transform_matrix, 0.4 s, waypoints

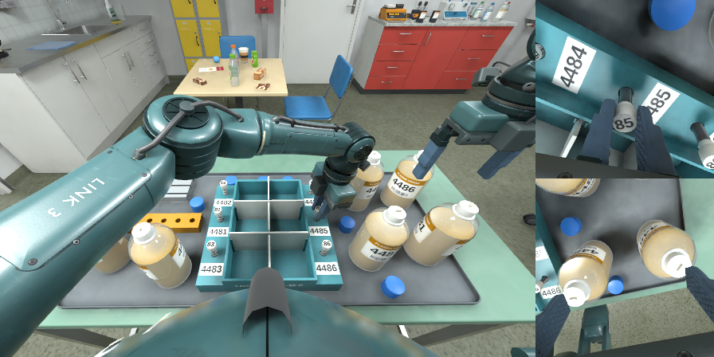R 384 -334 276, 0 0 -100, 0 -100 0, 110. L 434 -133 90, -4 15 -99, -96 -27 0, 20. Base. Head 0 45. Camera 110 0 530, 71 0 -71, 0 -100 0
right matrix: 1.000 0.003 0.000 0.384 0.003 -1.000 -0.002 -0.334 0.000 0.002 -1.000 0.276; gripper: 0.110
left matrix: 0.264 -0.964 -0.039 0.434 -0.953 -0.266 0.146 -0.133 -0.151 -0.001 -0.989 0.090; gripper: 0.020
base: 0.000 0.000 0.000
head: -0.001 0.785

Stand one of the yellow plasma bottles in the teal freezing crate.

right gripper: 0.059
left matrix: 0.263 -0.964 -0.040 0.434 -0.953 -0.266 0.146 -0.133 -0.151 0.000 -0.989 0.089; gripper: 0.039
